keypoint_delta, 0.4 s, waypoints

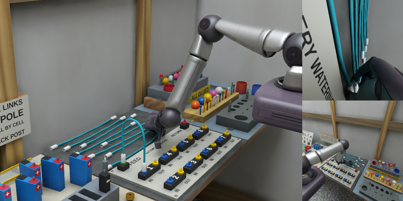R 56 702 1523, 37 64 68, -88 0 48, 3, tips 15 34 124, 16 59 125, 7 43 71, -10 40 63, -21 39 57. Base. Camera 714, 1 35 94, 100 -3 0

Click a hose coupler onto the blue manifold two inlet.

R495465507497516484506516482t501511497i502488496m500500495r500500496l501501497 B500500500
